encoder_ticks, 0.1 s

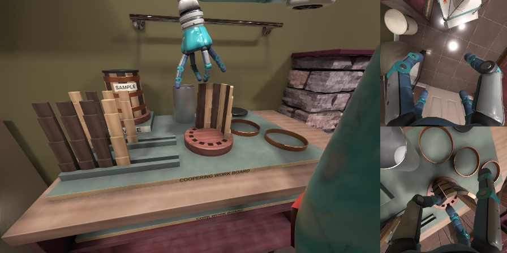R joints 80 81 -69 109 -84 103 66, 407 -399 216, -10 -23 -97, -94 35 2, 17, tips 0 -16 122, 83 0 119, 0 15 122, -83 0 118. L joints 82 100 -58 130 -65 94 -101, 314 359 282, 1 -1 -100, -89 -46 0, 102, tips 0 58 123, 58 0 123, 0 -58 123, -58 0 123. Torso joints 449. Base. Head -46 26. Camera 140 -66 253, 62 -65 -43, -72 -69 0
2961,2968,1259,3294,1093,3221,2801,17,0,-16,122,83,0,119,0,15,122,-83,0,118,2982,3186,1389,3522,1314,3121,896,102,0,58,123,58,0,123,0,-58,123,-58,0,123,449,0,0,2048,1522,2341

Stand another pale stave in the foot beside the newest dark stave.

2986,2953,1276,3315,1092,3241,2724,20,0,-17,122,94,0,110,0,16,122,-94,0,110,2982,3186,1388,3522,1313,3120,895,102,0,58,123,58,0,124,0,-58,124,-58,0,124,449,0,0,2048,1522,2341
